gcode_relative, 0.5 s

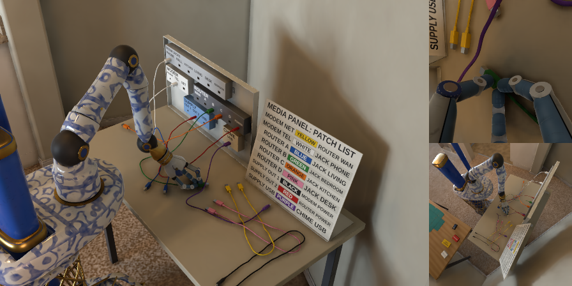R 459 -150 795, 38 -58 -72, -39 61 -69, 8, tips 0 -19 146, 7 0 141, -9 2 143. Base. Camera -570 -1078 2030, 62 50 -60, 63 -78 0

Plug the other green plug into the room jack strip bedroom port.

G91 G1 X0.0 Y0.0 Z0.0 A0.0 B0.0 C0.0 S6.4
M100 (thumb) 0.0 0.4 0.2
M100 (index) -4.0 -2.3 -4.4
M100 (middle) 2.2 -1.8 -2.2
